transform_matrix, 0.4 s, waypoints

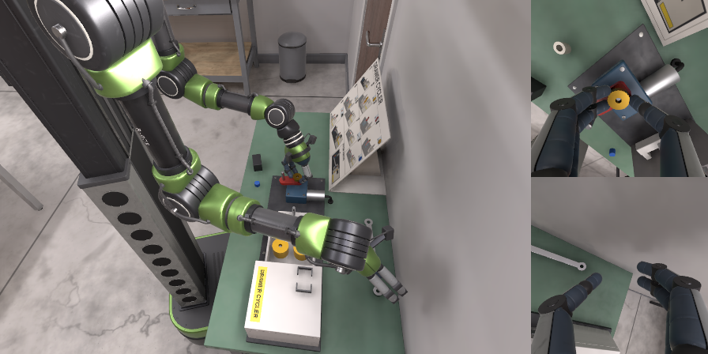R 482 -455 195, 54 -32 -78, 12 -88 45, 48, tips 0 -33 145, 12 32 147, -12 32 147. L 391 -19 81, 0 0 -100, 50 -87 0, 24, tips 0 21 145, 12 -20 147, -12 -20 147. Base. Camera 224 -687 901, 6 64 -76, 98 -18 -8
right matrix: 0.832 0.120 0.542 0.482 0.338 -0.885 -0.321 -0.455 0.441 0.450 -0.776 0.195; gripper: 0.048; thumb: 0.000 -0.033 0.145; index: 0.012 0.032 0.147; middle: -0.012 0.032 0.147
left matrix: 0.869 0.495 0.002 0.391 0.495 -0.869 0.003 -0.019 0.004 -0.002 -1.000 0.081; gripper: 0.024; thumb: 0.000 0.021 0.145; index: 0.012 -0.020 0.147; middle: -0.012 -0.020 0.147
base: 0.000 0.000 0.000

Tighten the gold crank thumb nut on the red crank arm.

right matrix: 0.832 0.120 0.542 0.482 0.338 -0.885 -0.322 -0.456 0.441 0.451 -0.776 0.195; gripper: 0.049; index: 0.012 0.033 0.147
left matrix: 0.973 -0.233 -0.002 0.389 -0.233 -0.972 0.008 -0.019 -0.004 -0.007 -1.000 0.081; gripper: 0.005; thumb: 0.000 0.001 0.136; index: 0.012 -0.005 0.140; middle: -0.012 -0.004 0.140
